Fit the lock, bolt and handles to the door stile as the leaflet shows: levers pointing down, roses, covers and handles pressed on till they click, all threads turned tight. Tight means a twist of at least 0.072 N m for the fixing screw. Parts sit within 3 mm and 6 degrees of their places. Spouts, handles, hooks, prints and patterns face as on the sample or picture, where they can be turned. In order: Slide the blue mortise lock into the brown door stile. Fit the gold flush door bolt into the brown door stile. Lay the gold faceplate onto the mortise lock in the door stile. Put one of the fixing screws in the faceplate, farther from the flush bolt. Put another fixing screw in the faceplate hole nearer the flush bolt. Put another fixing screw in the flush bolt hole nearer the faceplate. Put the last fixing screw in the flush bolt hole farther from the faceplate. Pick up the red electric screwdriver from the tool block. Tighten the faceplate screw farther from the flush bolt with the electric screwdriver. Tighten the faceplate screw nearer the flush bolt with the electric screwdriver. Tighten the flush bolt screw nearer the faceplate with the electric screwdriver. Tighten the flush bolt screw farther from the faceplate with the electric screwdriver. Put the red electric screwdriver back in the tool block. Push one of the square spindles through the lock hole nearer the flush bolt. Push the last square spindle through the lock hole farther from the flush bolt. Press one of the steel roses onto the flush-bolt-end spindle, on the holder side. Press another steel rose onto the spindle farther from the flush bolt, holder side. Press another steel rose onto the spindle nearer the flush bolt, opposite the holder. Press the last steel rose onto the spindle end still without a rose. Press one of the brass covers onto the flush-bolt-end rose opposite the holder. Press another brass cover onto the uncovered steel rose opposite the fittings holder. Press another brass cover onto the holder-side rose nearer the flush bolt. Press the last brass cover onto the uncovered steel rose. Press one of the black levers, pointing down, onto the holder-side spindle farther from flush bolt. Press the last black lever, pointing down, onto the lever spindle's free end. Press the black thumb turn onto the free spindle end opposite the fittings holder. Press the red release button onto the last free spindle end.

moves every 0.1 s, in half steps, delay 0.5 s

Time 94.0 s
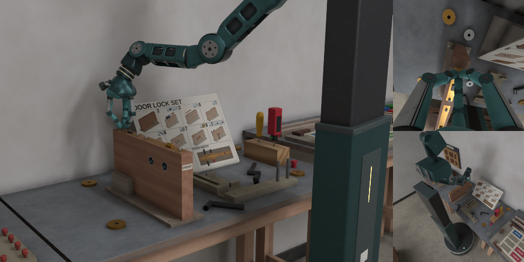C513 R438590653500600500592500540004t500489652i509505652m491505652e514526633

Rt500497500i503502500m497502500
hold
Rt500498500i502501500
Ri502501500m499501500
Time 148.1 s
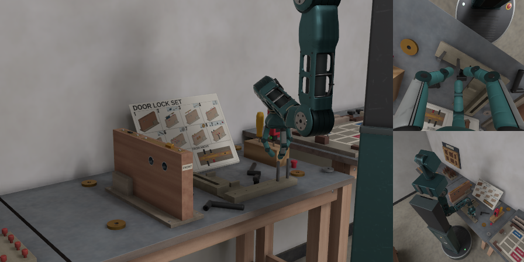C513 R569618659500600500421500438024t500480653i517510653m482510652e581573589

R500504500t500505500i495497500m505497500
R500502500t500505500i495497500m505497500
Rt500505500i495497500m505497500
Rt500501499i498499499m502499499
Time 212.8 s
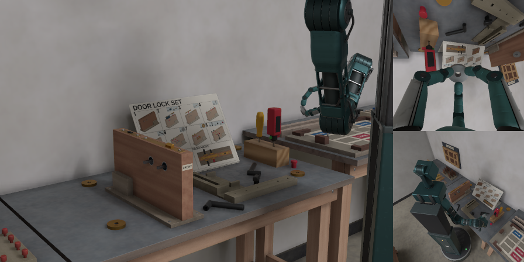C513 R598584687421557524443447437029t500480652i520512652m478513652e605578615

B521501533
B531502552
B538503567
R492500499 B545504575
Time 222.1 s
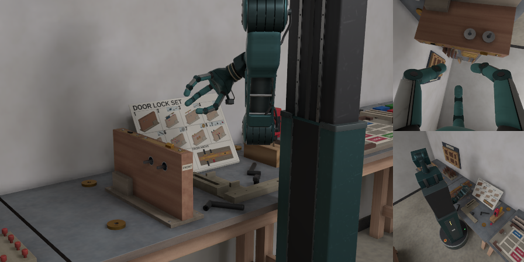C513 R496568635422550463529477407056t500463653i532518653m469518652e543580592

B523499452
R496502498 B527499443
B526499447
B518499463
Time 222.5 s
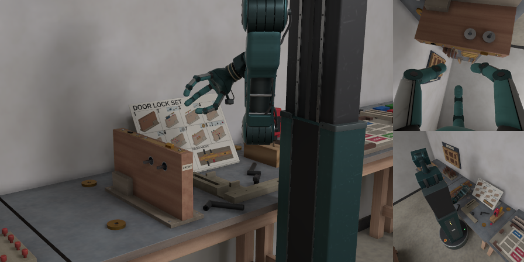C513 R496568635422550463529477407056t500463653i532518653m469518652e543580592

B508500481
B504500490
B506500486
B511499473
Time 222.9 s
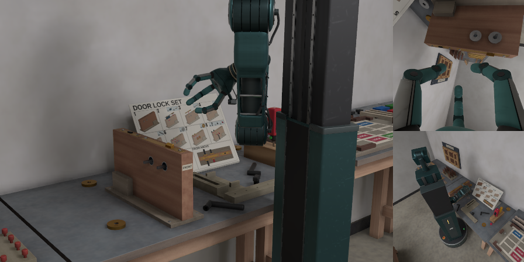C513 R496568638418550473517477404056t500463653i532518653m469518652e538580590

B516499460
B521499448
R498500500 B525498440
B528498431
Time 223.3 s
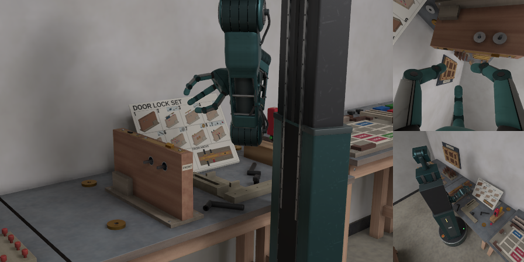C513 R497568641416550478511477403056t500463653i532518653m469518652e535580589

B531498425
B532497421
B534497417
R498500500500502500500 B534497417
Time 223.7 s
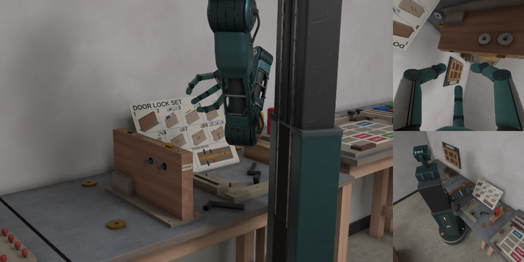C513 R499568644414550488500477403056t500463653i532518653m469518652e531580589

B534497419
B532497419
B531497425
B528498431
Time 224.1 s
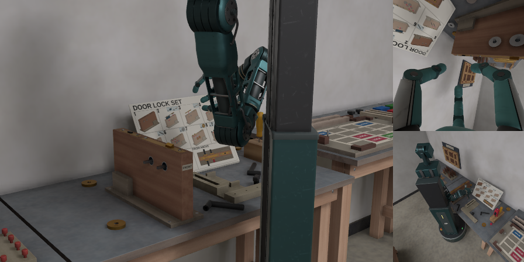C513 R505568650414550507478477405056t500463653i532518653m469518652e525580590

B526498439
B522498447
B518498456
B513499468
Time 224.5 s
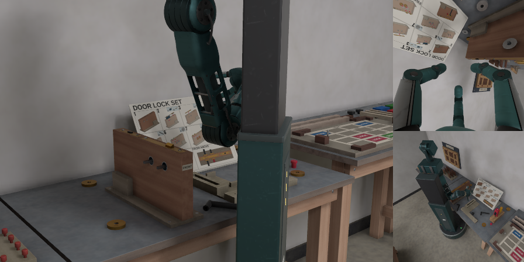C513 R512568656418550528456477413056t500463653i532518653m469518652e517580591

R502500500 B508499479
R500500500500498500500 B504499491
hold
hold
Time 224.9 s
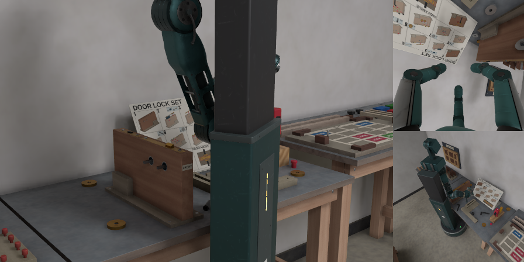C513 R518568658424550542442477422056t500463653i532518653m469518652e511580594

hold
R493500509496498498500 B500500500
R483500517492496495500
R466498532487490487500
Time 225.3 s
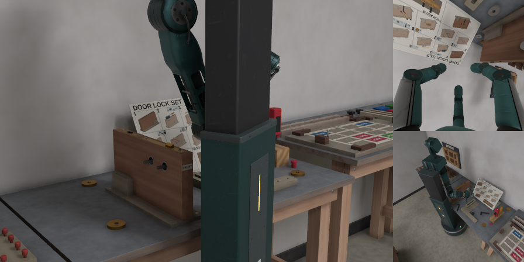C513 R519568659426550545439477425056t500463653i532518653m469518652e509580596

R451494543487484481500
R435484545492472472500
R425478539502460464500
R420480536509452459500
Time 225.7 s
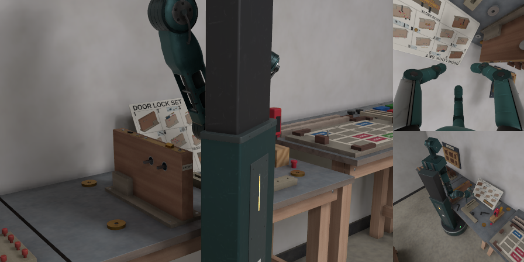C513 R518568660426552543439476424056t500463653i532518653m469518652e510580596

R416490536511452457500
R413504542507462457500
R407516549501474458500
R401528547495486458500
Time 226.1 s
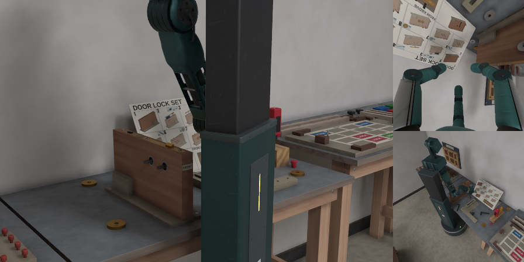C513 R508566668430566528448479417056t500463653i532518653m469518652e510577606

R397534541489498461500
R394538529487510461500
R393536517487520461500
R392534501489526461500
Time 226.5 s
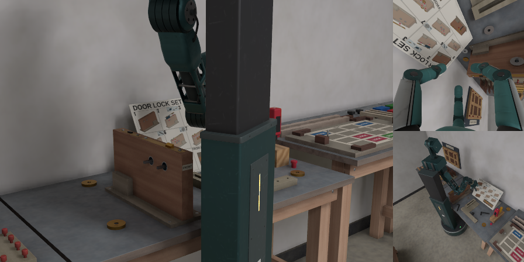C513 R491566676447584513471496404056t500463653i532518653m469518652e504574619

R389532490491530461500
R388528480497532460500
R390526476503532462500
R390526476508530467500
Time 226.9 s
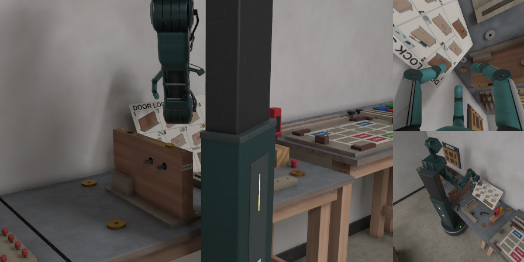C513 R470573683473596505470496405056t500463653i532518653m469518652e485572626

R394534477510528473500
R405550485509526481500
R419570494505526492500
R446588502498528504500
